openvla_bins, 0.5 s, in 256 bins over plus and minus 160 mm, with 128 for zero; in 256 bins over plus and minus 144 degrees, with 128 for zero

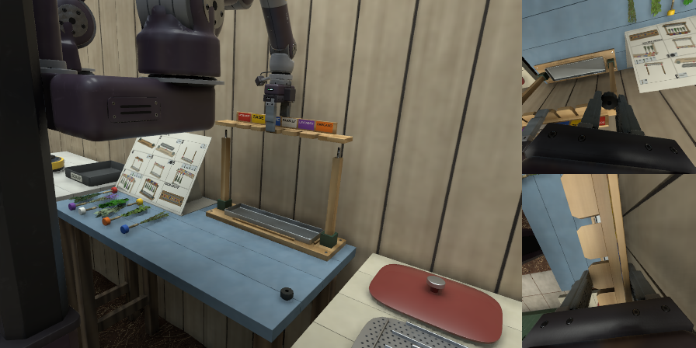R 49 -143 987, -6 96 26, 59 -17 79, 61. L -175 -216 1007, 17 86 48, -53 -33 78, 28. Base. Camera 1277, 5 -96 -26

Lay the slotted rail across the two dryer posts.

128 133 130 128 128 128 142 128 128 128 128 128 128 49 128 128 128
